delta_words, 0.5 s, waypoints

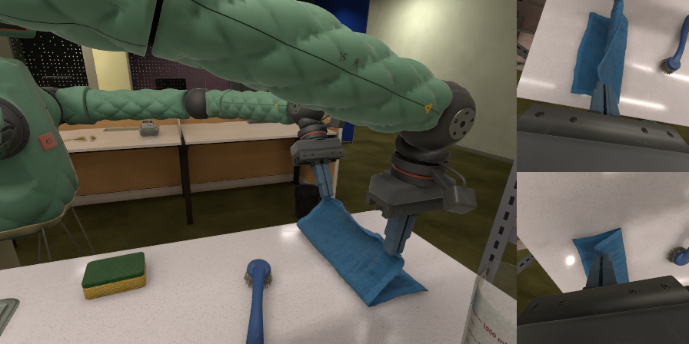R 217 263 385, -3 100 8, -95 -1 -30, 2. L 155 261 587, 17 81 -56, -95 0 -30, 2. Camera 360, 0 34 94, 100 -1 0

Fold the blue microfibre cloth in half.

R right 48 down 69 away 16 cw 1 close 2 L right 49 down 67 away 13 ccw 1 close 2
